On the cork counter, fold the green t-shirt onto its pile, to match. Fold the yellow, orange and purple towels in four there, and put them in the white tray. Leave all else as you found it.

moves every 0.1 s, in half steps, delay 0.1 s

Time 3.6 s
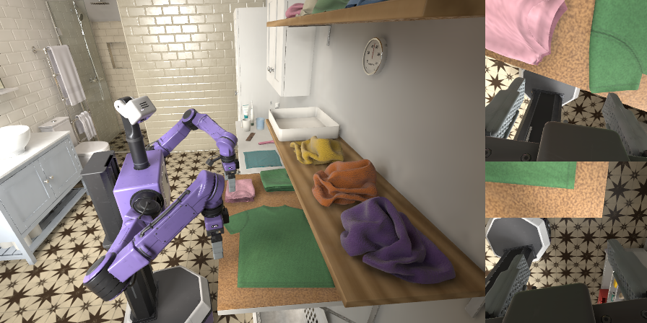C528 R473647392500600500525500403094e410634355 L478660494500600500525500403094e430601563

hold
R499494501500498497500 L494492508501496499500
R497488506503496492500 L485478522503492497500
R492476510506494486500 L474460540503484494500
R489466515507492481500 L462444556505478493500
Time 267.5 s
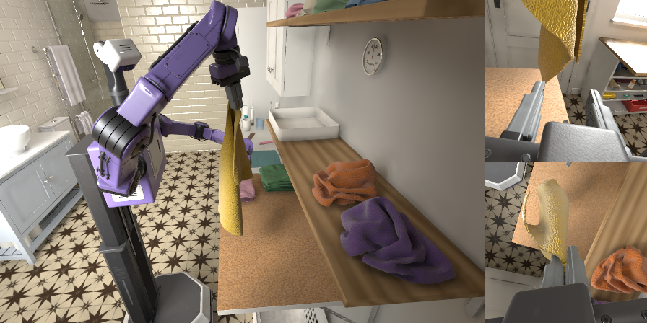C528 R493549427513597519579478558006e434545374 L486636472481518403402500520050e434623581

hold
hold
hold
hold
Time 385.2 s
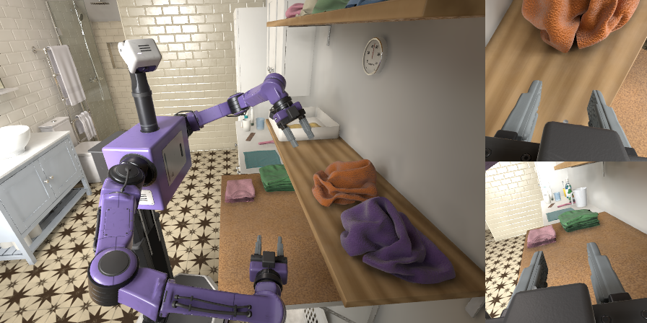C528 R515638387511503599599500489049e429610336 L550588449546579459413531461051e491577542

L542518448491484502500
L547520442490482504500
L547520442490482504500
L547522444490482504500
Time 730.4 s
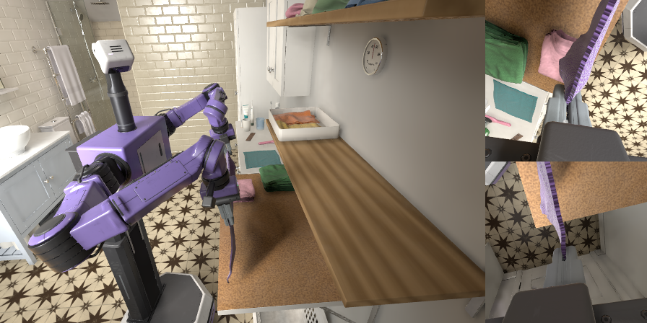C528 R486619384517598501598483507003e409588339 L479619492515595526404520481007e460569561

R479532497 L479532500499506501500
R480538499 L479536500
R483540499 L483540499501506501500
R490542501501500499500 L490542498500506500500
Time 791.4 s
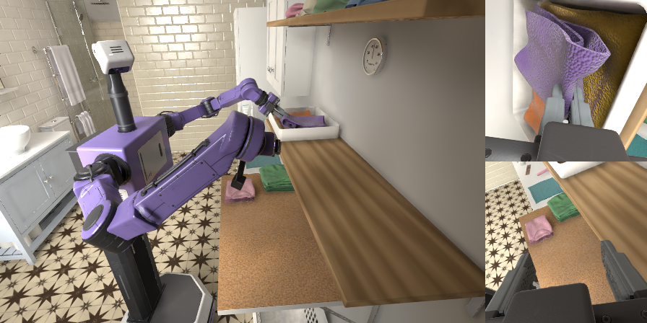C528 R509568398521550584597500475080e428588349 L546592529577564505436577496010e451590582

L489506499501500513500
L489506499499500511500
L492504500500500508500
hold
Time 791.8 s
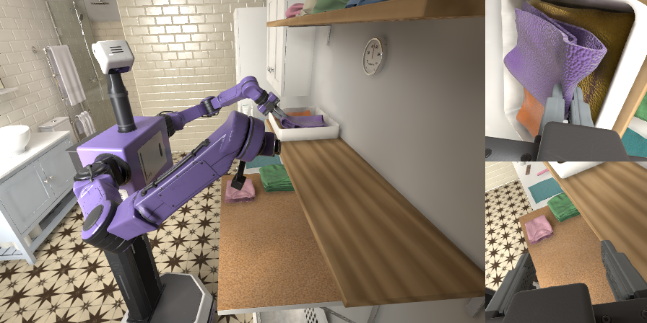C528 R509568398521550584597500475080e428588349 L544593528572569505431572496010e451589581

hold
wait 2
L500500500500500500516
hold
hold
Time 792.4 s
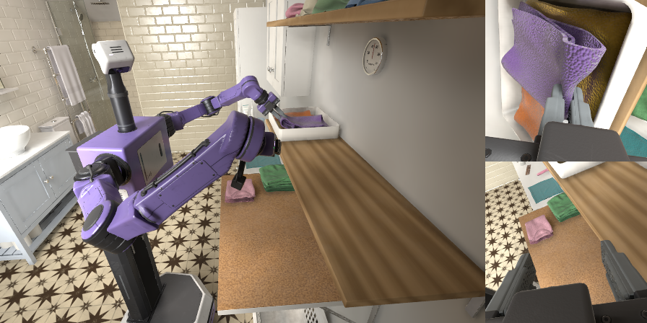C528 R509568398521550584597500475080e428588349 L544593528571570505430572496019e452589581

hold
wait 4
L492486500
L482474500
L469456498
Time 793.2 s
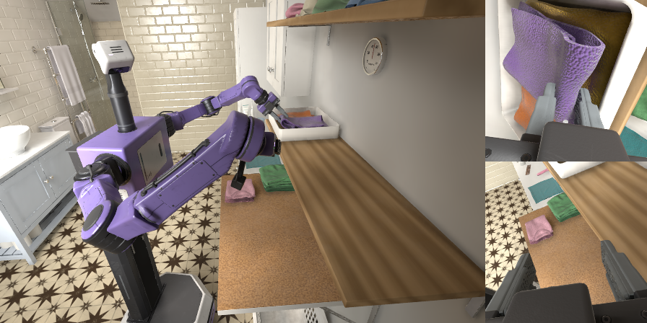C528 R509568398521550584597500475080e428588349 L544593528571570505430571496026e452588581

L463446498
L469442496500500506500
L482444498498500513500
L500452497497500521500
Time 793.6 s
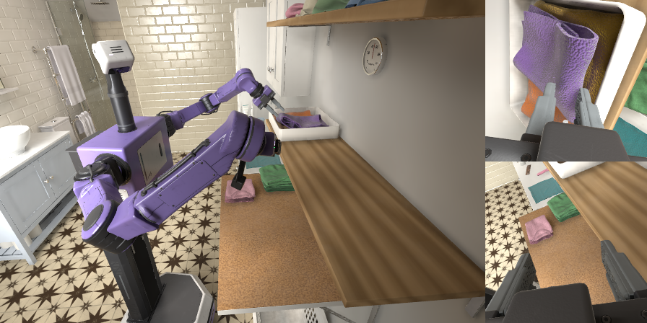C528 R509568398521550584597500476080e428588349 L538584528571570505430571495026e450585581

L511456498499500525500
L517458498500500530500
L516456497500500530500
L516454497499500528500
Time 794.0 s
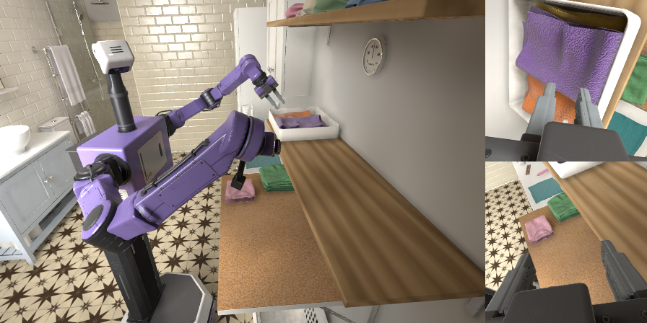C528 R509568398521550584597500475080e428588349 L540575528558581504419558495026e455574571

L513454496497500527500
L511460498499498523500
L509468498500500518500
L506482500501500510500
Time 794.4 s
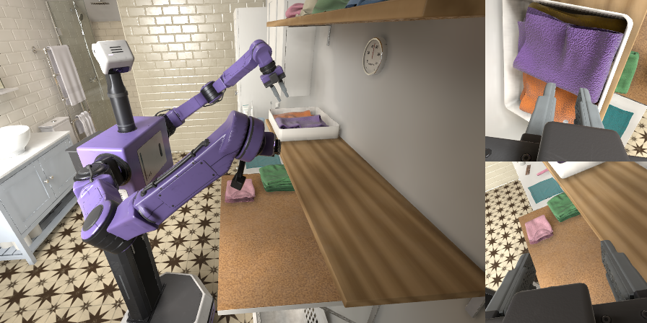C528 R509568398521550584597500475080e428588349 L542568527545589502411545494026e458566562

hold
hold
hold
hold
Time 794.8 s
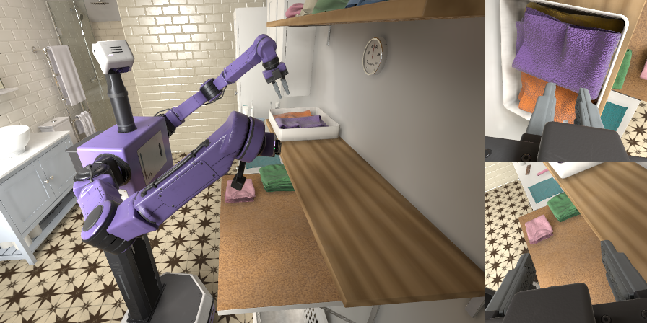C528 R509568398521550584597500475080e428588349 L542566527541591503409541494026e458563557

L494498503496492498540
L487496504493484498540
L478494509487474498540
L472492511485468495525
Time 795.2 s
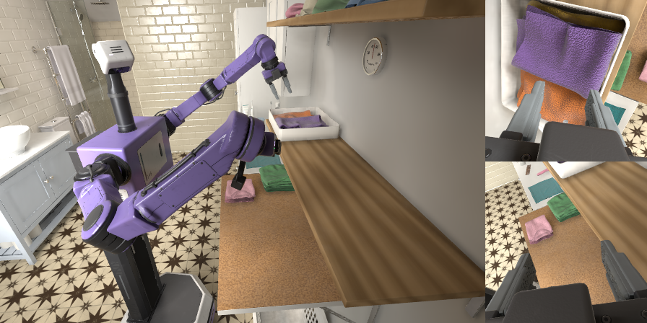C528 R509568398521550584597500475080e428588349 L542565527541591503410541490065e458563558

L468492512482464495500
L467492514482462495500
L468492512482462495500
L468492512482462495500
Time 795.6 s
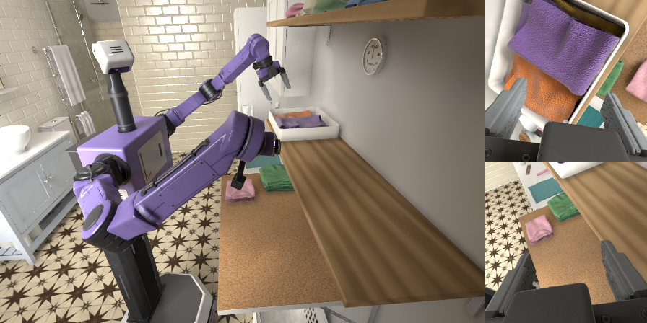C528 R509568398521550584597500476080e428588349 L536564529544590503416542467090e456565564

L468492512480464496500
L468490512480464496500
L470488514482464498500e492508518
L472484514482462498500
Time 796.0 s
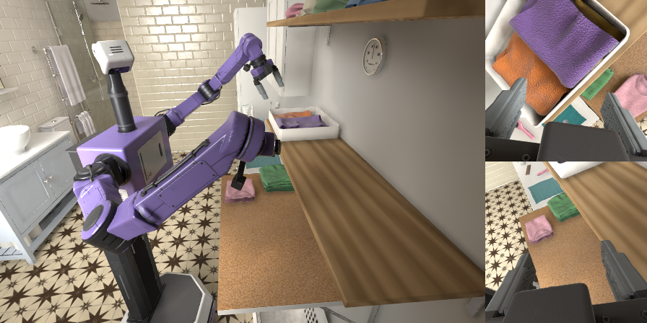C528 R509568398521550584597500476080e428588349 L530562532547589502429539441090e452567570

L472482514482462500500
L474480513480462502500
L472480514480464502500
L472478514482464500500
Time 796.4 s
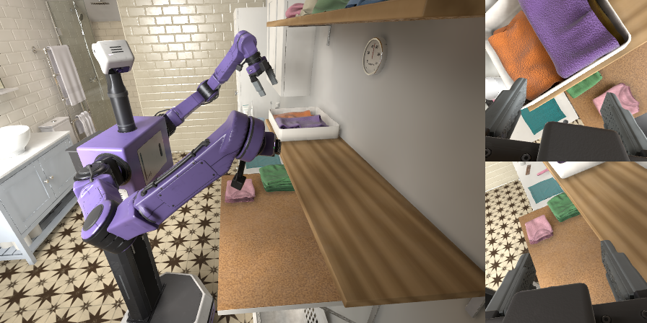C528 R509568398521550584597500476080e428588349 L525559534546589503446531422090e451566572

L474478516482464500500
L475478514482464500500
L478482512484468501500e485488508
L484488509487474501500e485488508
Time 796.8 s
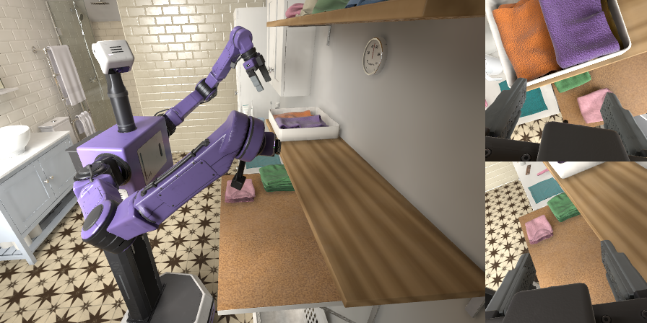C528 R509568398521550584597500476080e428588349 L521556537546589503462522410090e449565573

L490492507
hold
hold
L500500500500500500500
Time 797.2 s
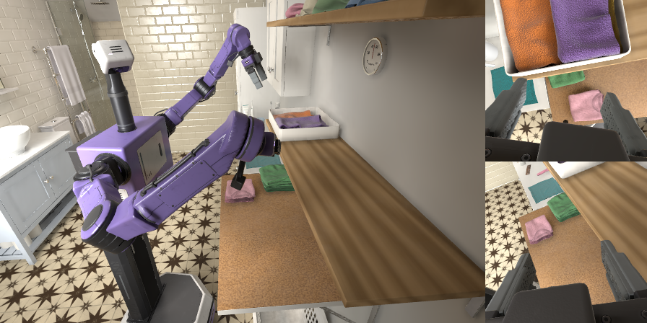C528 R509568398521550584597500475080e428588349 L519554538545589503473517405090e447563574

hold
hold
hold
L500500500
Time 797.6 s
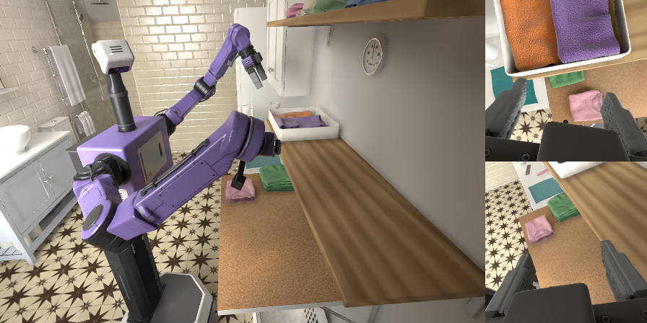C528 R509568398521550584597500475080e428588349 L519554538545589503473517405090e447563574

hold
hold
hold
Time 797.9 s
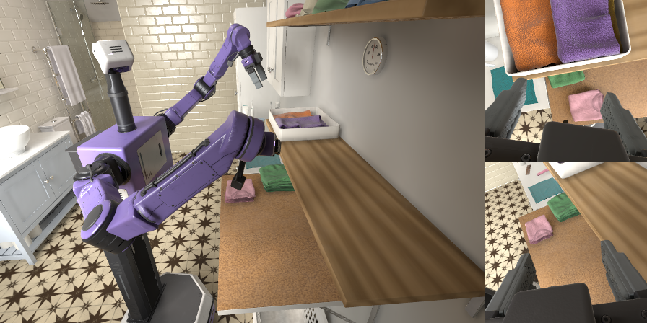C528 R509568398521550584597500475080e428588349 L519554538545589503473517405090e447563574

hold
hold
hold
hold
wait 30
done
